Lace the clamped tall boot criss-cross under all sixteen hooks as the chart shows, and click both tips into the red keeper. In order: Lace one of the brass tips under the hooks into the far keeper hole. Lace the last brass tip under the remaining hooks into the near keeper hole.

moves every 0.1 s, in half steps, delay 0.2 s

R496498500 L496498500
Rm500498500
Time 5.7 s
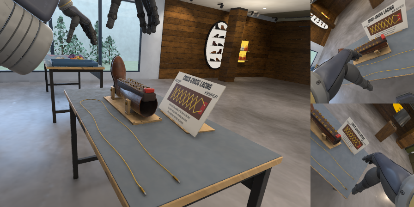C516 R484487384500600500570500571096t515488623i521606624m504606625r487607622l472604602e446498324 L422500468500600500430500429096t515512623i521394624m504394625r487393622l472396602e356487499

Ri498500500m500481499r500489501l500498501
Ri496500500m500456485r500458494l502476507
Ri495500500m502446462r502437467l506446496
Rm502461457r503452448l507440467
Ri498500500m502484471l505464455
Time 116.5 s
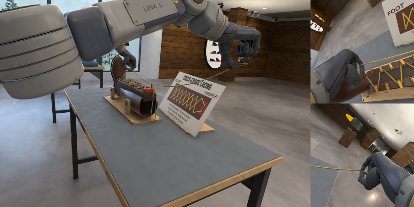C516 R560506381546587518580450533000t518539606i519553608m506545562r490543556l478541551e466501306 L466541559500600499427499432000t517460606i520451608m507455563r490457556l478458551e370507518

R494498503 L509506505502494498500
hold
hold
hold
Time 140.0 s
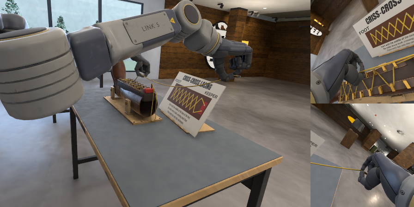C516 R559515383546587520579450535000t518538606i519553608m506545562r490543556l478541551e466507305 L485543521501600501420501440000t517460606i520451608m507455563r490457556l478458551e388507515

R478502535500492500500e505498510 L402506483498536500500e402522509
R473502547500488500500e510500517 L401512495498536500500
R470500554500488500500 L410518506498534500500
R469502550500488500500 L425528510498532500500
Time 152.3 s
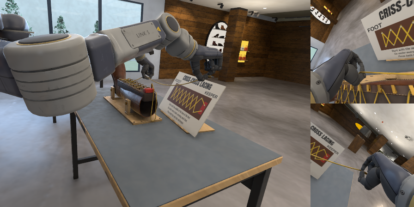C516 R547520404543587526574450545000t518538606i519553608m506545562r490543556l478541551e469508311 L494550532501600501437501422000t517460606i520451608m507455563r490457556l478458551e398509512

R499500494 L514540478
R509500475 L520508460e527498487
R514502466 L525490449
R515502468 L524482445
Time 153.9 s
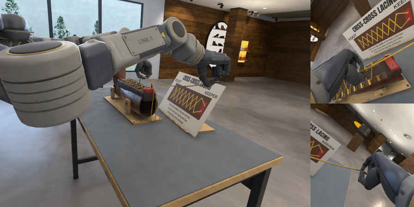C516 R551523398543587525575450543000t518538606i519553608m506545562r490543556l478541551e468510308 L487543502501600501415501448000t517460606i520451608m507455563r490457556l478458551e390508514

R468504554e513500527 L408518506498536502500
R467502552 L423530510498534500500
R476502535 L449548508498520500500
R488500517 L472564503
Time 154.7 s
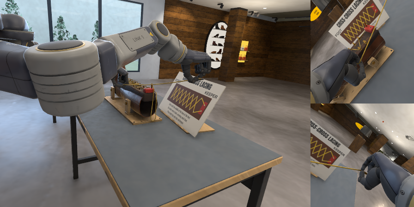C516 R541524413543587525575450544000t518539606i519553608m506545562r490543556l478541551e471510316 L459558501500600500402500481000t517460606i520451608m507455563r490457556l478458551e359525516

R516500466 L527490449
R516502466e494500483 L531484448
R513500470e494498485 L531478450
R510500477e495500487 L529468455
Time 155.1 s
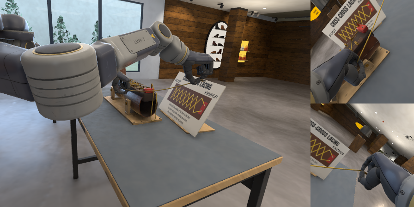C516 R544525409542587525575450544000t518539606i519553608m506545562r490543556l478541551e470511313 L464563493500600500402500480000t517460606i520451608m507455563r490457556l478458551e367526516

R506500483 L527448467500494500500
R505502487 L526434481500488500500e554454498
R503502490 L540434500500480500500e562448493
R503502490 L558442516500472500500e567450489
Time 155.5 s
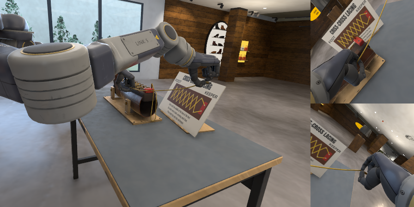C516 R546525405543587525575450544000t518539606i519553608m506545562r490543556l478541551e469511311 L470556485500600500402500479000t517460606i520451608m507455563r490457556l478458551e376522517

R501502494 L570460531500468500500
R498502500 L575476542500466500500
R491502511 L574490554502466498500
R484500522 L569500565502466498500e554486476
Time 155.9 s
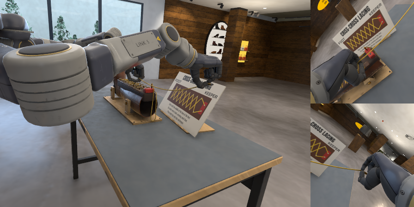C516 R547526403543587525575450544000t518539606i519553608m506545562r490543556l478541551e469511310 L482544488500600500408500460000t517460606i520451608m507455563r490457556l478458551e390511514

R476500535 L557506576502466500500
R469502546 L545510582502464500500
R467502552 L533520579502464498500
R469500550 L522524570502468498500
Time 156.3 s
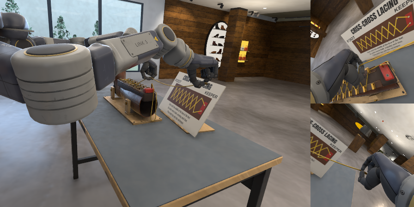C516 R545526408543587526575450544000t518539606i519553608m506545562r490543556l478541551e470511313 L497543502499600500421499438000t517460606i520451608m507455563r490457556l478458551e402508509

R481500530 L509518543502480498500
hold
L498498498
hold
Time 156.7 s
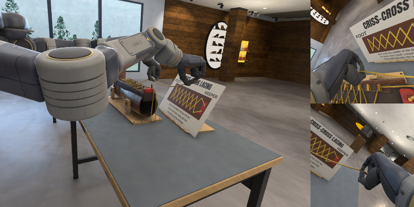C516 R539527417543587525575450545000t518539606i519553608m506545562r490543556l478541551e472512319 L503547516500600500437500422000t517460606i520451608m507455563r490457556l478458551e408509506

R498498498
hold
hold
hold
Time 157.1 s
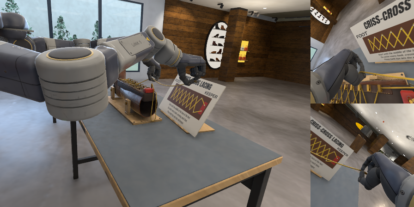C516 R539527417543587526575450544000t518539606i519553608m506545562r490543556l478541551e472512319 L503547516501600500437501422000t517460606i520451608m507455563r490457556l478458551e408509506

hold
hold
hold
hold
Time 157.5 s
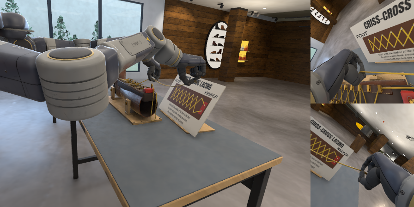C516 R539527417542587525575450544000t518539606i519553608m506545562r490543556l478541551e472512319 L503547516501600500437501422000t517460606i520451608m507455563r490457556l478458551e408509506

hold
hold
hold
hold
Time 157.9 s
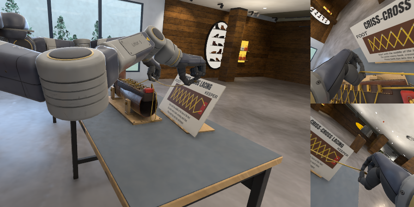C516 R539527417543587525575450544000t518539606i519553608m506545562r490543556l478541551e472512319 L503547516501600500437501422000t517460606i520451608m507455563r490457556l478458551e408509506

hold
hold
hold
hold
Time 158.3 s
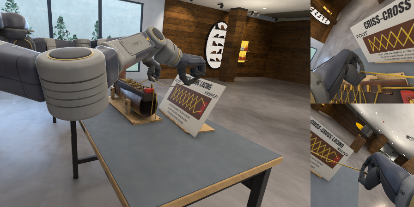C516 R539527417543587525575450544000t518539606i519553608m506545562r490543556l478541551e472512319 L503547516501600500437501422000t517460606i520451608m507455563r490457556l478458551e408509506

hold
hold
hold
hold
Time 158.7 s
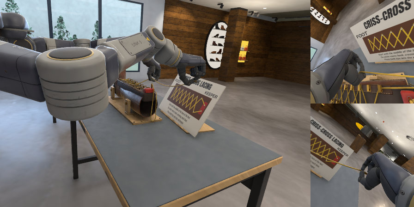C516 R539527417543587525575450544000t518539606i519553608m506545562r490543556l478541551e472512319 L503547516501600500437501422000t517460606i520451608m507455563r490457556l478458551e408509506

hold
hold
hold
hold
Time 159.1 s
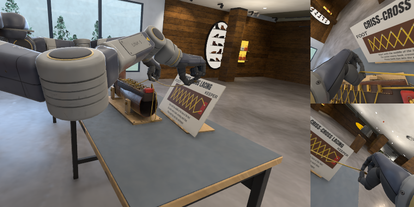C516 R539527417542587525575450544000t518539606i519553608m506545562r490543556l478541551e472512319 L503547516501600500437501422000t517460606i520451608m507455563r490457556l478458551e408509506

hold
hold
hold
hold
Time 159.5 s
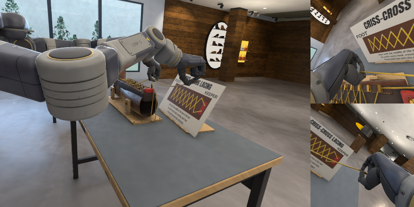C516 R539527417542587525575450544000t518539606i519553608m506545562r490543556l478541551e472512319 L503547516501600500437501422000t517460606i520451608m507455563r490457556l478458551e408509506

hold
hold
hold
hold
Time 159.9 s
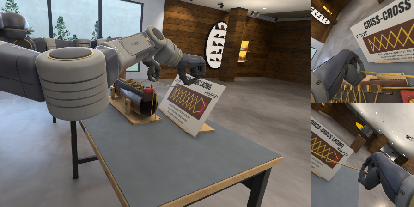C516 R539527417543587525575450544000t518539606i519553608m506545562r490543556l478541551e472512319 L503547516501600500437501422000t517460606i520451608m507455563r490457556l478458551e408509506

hold
hold
hold
hold
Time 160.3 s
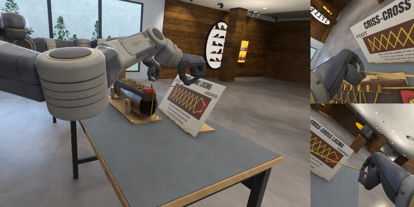C516 R539527417542587525575450544000t518539606i519553608m506545562r490543556l478541551e472512319 L503547516501600500437501422000t517460606i520451608m507455563r490457556l478458551e408509506

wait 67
R494500503 L501530506
R491502509 L503562512
R490502515 L505578508
R490502515 L508572497
R498502498 L514542478e519514486
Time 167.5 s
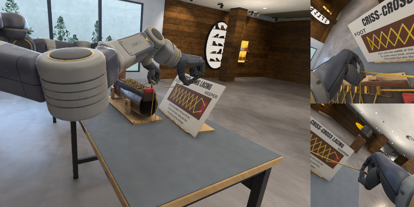C516 R538527418543587526575450544000t518539606i519553608m506545562r490543556l478541551e473513320 L503554517500600500437500422000t517460606i520451608m507455563r490457556l478458551e408513506

R508500479 L520508460
R515500468 L523488449
R515502468 L524482445
R513502474 L524476447
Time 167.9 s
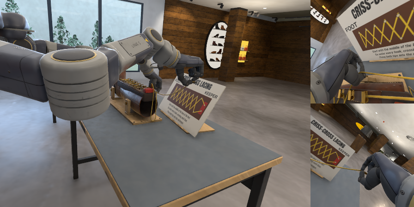C516 R538528418543587525575450544000t518539606i519553608m506545562r490543556l478541551e473513320 L507564514500600500437500422000t517460606i520451608m507455563r490457556l478458551e411517504

R510500479 L521466451
R504500485 L512440460500506500500e520466484
R499502494e500496498 L499416468500512500500e510454497
R496500502 L472410469500522500500
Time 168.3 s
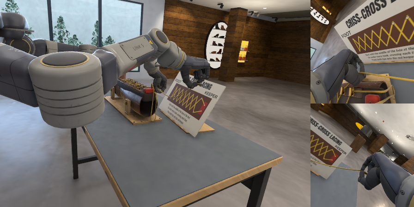C516 R542528412542587526575450544000t518539606i519553608m506545562r490543556l478541551e471514316 L513557501500600500437501423000t517460606i520451608m507455563r490457556l478458551e418513498

R493500509 L446422468500530500500
R491502509 L430450465500532502500
R491502509 L421474460498534502500e442500540
R489502513 L415490459498536500500e436512541
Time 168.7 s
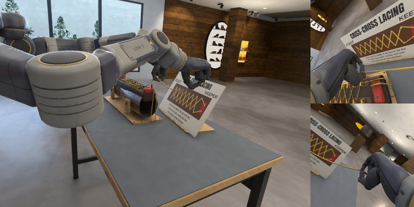C516 R542529413542587526575450544000t518539606i519553608m506545562r490543556l478541551e471514316 L508541495501600501426501433000t517460606i520451608m507455563r490457556l478458551e414507502

R486500522 L410500464498534500500e430520540
R479502530 L405510474498534502500e422524537
R474504539 L406520486498536502500
R473500543 L413532499498536500500
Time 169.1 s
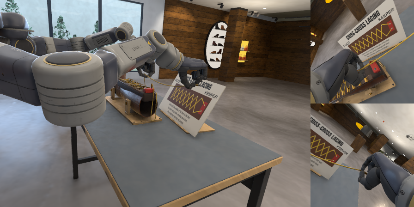C516 R540529416543587526575450544000t518539606i519553608m506545562r490543556l478541551e472514318 L490538487501600501411501454000t517460606i520451608m507455563r490457556l478458551e399509511

R474500543 L424546508498532500500
R481502528 L449564508500520500500e432550507
R489502513 L472578501
R487502505 L487582493
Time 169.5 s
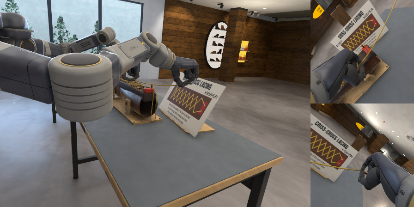C516 R534530425542587526575450544000t518539606i519553608m506545562r490543556l478541551e474515325 L472545486501600500403501478000t517460606i520451608m507455563r490457556l478458551e380518516

R484500500 L497574486
R490498485e496496484 L509542475
R500498466 L520508462
R505498457 L527490451e556486494
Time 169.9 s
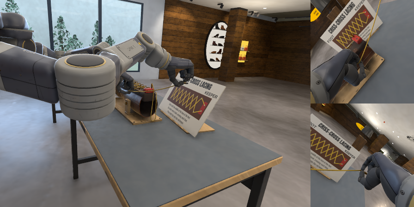C516 R532531427543587525575450545000t518539606i519553608m506545562r490543556l478541551e474515326 L468562485501600500402501481000t517460606i520451608m507455563r490457556l478458551e374529515

R505498457 L531484448e560480494
R502496464 L531478450
R499490470 L531470452
R497488472 L537460454500494500500
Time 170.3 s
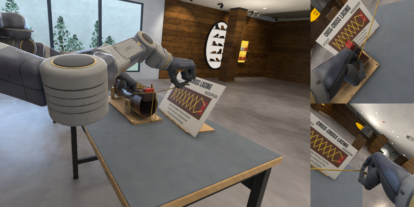C516 R532530420543587526575450544000t518539606i519553608m506545562r490543556l478541551e472515319 L474562476500600500402500481000t517460606i520451608m507455563r490457556l478458551e384527514

R497488472 L546456457500488500500
R497488474 L558458458500480500500e585462465
R496486478 L568466462500472500500e591460452
R492486483 L570476474500468500500e581470449
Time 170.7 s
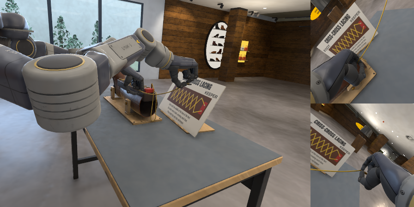C516 R533529414543587525575450544000t518539606i519553608m506545562r490543556l478541551e470515314 L483554466500600500403500476000t517460606i520451608m507455563r490457556l478458551e399522510

R489490489 L563486487500468498500e563478453
R487492493 L542492495500476498500
R487496495 L520498498502484500500
L506500499502492498500
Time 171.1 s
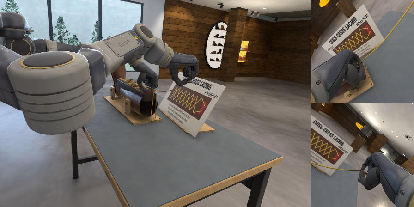C516 R532526410543587526575450544000t518539606i519553608m506545562r490543556l478541551e469514311 L498549461500600500411500455000t517460606i520451608m507455563r490457556l478458551e416515500

hold
L496498500500500500500
hold
hold
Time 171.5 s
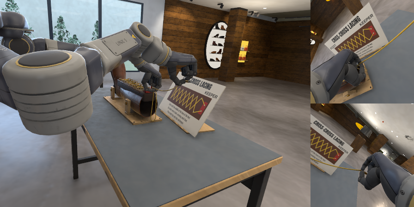C516 R530526409543587526575450544000t518539606i519553608m506545562r490543556l478541551e469514310 L501549460501600500414501448000t517460606i520451608m507455563r490457556l478458551e419514497

hold
hold
R496498500
hold
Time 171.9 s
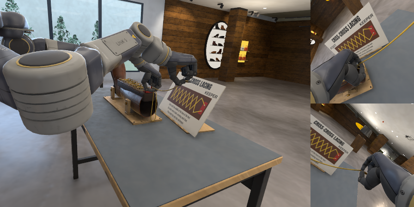C516 R530526409542587526575450544000t518539606i519553608m506545562r490543556l478541551e469514310 L501549460500600500414500448000t517460606i520451608m507455563r490457556l478458551e419514497

R496498500
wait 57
Lt504477483i505521481
Lt503486490i503511489m500500502r500501502l500501501
Lt500505499i499489499m500501507r500501503l500501503
Lt498520501i497474500m500501508r500502508l501503506
Lt499524502m500500504r500502507l501502507
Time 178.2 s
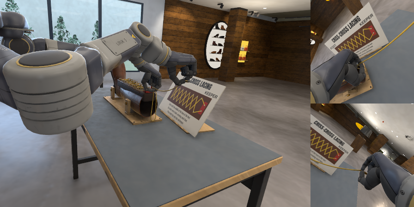C516 R530526409542587526575450544000t518539606i519553608m506545562r490543556l478541551e469514310 L501549460500600501414500448000t517460606i520451608m507455564r490457557l478459551e419514497

Li497483501m499500505
Li499493500r500500502l500500502
Lr500500501l500500501
Lm500500501r500500501
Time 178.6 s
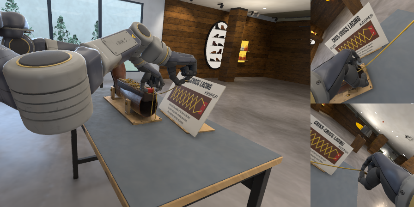C516 R530526409542587526575450544000t518539606i519553608m506545562r490543556l478541551e469514310 L501549460500600500414500448026t516481607i516425608m506456571r490460565l479461559e419514497

hold
L498498500
L498496500
hold
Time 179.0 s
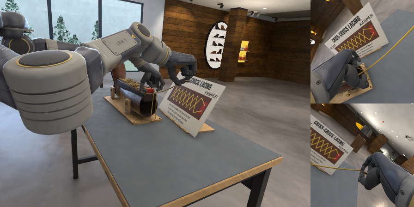C516 R530526409542587526575450544000t518539606i519553608m506545562r490543556l478541551e469514310 L501549460500600501414500448029t516483607i516422608m506456574r490460566l479461560e419514497

L498496500
L498496500
L498494500
L498490498
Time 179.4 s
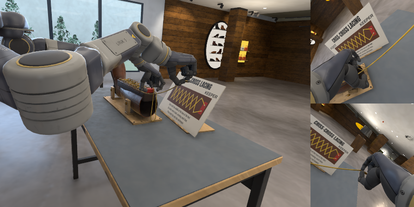C516 R530526409542587526575450544000t518539606i519553608m506545562r490543556l478541551e469514310 L501548460500600500414500448029t516483607i516422608m506456574r490460566l479461560e419514497

L498482498
L498470500
L498456500
L496446502t500496499i500504500
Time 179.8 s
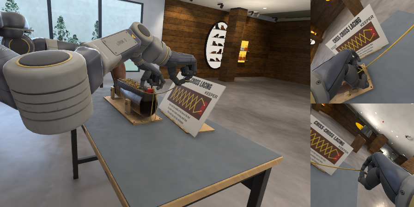C516 R530526409542587526575450544000t518539606i519553608m506545562r490543556l478541551e469514310 L501546460500600500414500449029t516483607i516422608m506456574r490460566l479461560e420513497

L485440514500504498500i500503499m500500499e487470511
R496500502502500500500e500500498 L473440531501510494500t501488497i502511496m500500497r500500498l500499498
R488500519513498507500e503510508 L456462555503520490500t500499500i500503500m501500500r499500500l500499500
R480502536524496516500e503526510 L442490575504528485500t501492498i502509498m500500499r500500498l500500499
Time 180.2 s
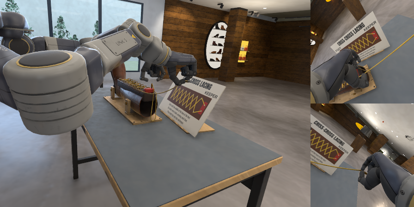C516 R530526409542587526575450544000t518539606i519553608m506545562r490543556l478541551e469514310 L500535461501600500414501449025t516480606i516425608m506456574r490460566l479461560e419507497

R476508543528494521500e503536514 L433506584504532483500t500504501i499497502m500500502r500500501l500500501
R478506543530496521500e504536518 L433506586504532483500
R478506543530496521500e502540518 L435506584506532485500
R478506543532496521500e500542518 L436508579504532485500
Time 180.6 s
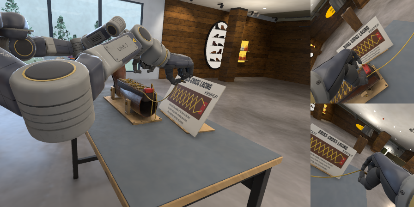C516 R527527416533586539578452539000t518539606i519553608m506545562r490543556l478541551e469518312 L489531476511599503406511467014t517474605i518433606m506456573r490460565l478461559e400511511

R480508540530496519500 L438512573501532488500
R478508541530494519500 L441516569499534490500
R478508541530494521500 L445516566499536490500
R478510541530496521500 L445518566501536490500
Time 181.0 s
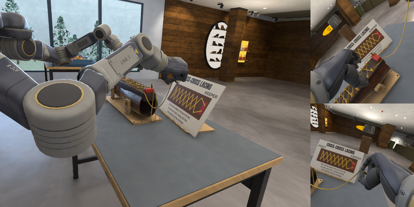C516 R522528426518579559585457531000t518539606i519553608m506545562r490543556l478541551e469527316 L476533493522597502403523491022t517479606i517428608m506456575r490460566l478461559e373525516

R478510543530496519500 L445520566501536490500
R478510543530496519500e493542525 L447518564499534490500
R478510541530496521500 L455514553499528492500
R478510541530496521500 L468510536501520494500
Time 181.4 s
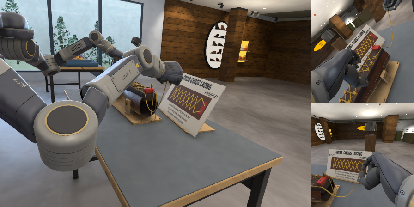C516 R516530437504565576590464526000t518539606i519553608m506545562r490543556l478541551e468537321 L464537508530595494406530516022t517479606i517428608m506456575r490460566l478461559e359537512

R478510541532496521500 L484504516502512498500
R476510543532496519500 L494500503
R478510543530496519500
R478510543530494521500
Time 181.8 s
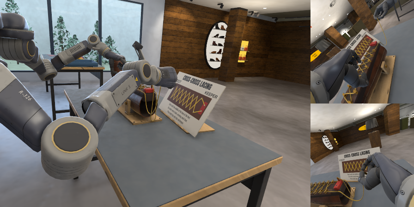C516 R511532447493545589594474521000t518539606i519553608m506545562r490543556l478541551e465547328 L457540517533594489411535531022t517479606i517428608m506456575r490460566l478461559e357541510

R476510543530496521500e482532534
R476510543530496519500e480532536
R476512543530496519500t503523483i505478482e478530539
R478512543530496521500e478526541
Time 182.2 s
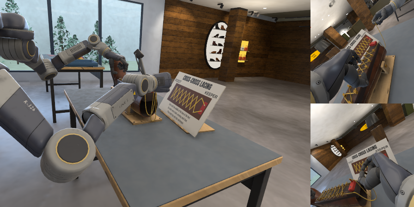C516 R506533457484522596597484520000t518539606i519553608m506545562r490543556l478541551e460556335 L457540517533594489411534531022t517479606i517428608m506456575r490460566l478461559e357541510

R478512541530496521500
R478514543530496519500
R474518557521498512500
R469524570509500505500
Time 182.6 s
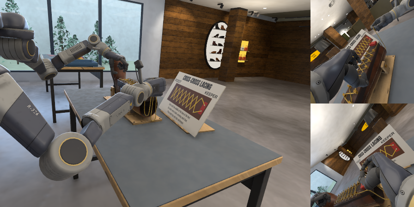C516 R501536468479494598598496521000t518539606i519554609m506545562r490543556l478541551e455562346 L457540517533594489411534531022t517479606i517428608m506456575r490460566l478461559e357541510

R472524561502500504500
R482516542
R492508519500500500500
hold
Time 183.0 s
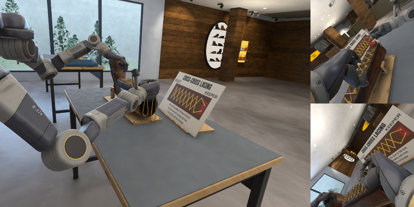C516 R495540482478486597598499522000t518539606i519554609m506545562r490543556l478541551e449565359 L457540517533594489411534531022t517479606i517428608m506456575r490460566l478461559e357541510

hold
hold
hold
hold
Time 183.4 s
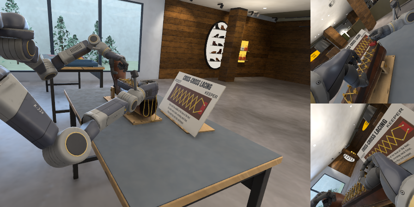C516 R495541483478486597598499522000t518539606i519554609m506545562r490543556l478541551e449565359 L457540516533594489411534531022t517479606i517428608m506456575r490460566l478461559e357541510

R498498496
hold
R500496496
hold
